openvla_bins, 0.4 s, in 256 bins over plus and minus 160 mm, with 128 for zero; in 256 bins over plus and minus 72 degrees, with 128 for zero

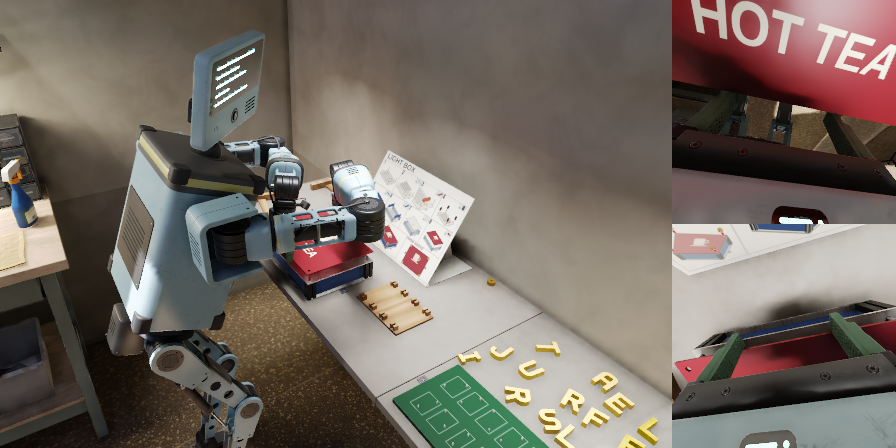R 44 11 1688, 11 81 57, 52 44 -73, 108. L -171 77 1575, -13 89 44, 52 44 -73, 109. Base. Camera 1842, 1 -86 -51

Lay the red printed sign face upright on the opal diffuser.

128 132 131 128 128 128 250 128 133 131 128 128 128 251 128 128 128
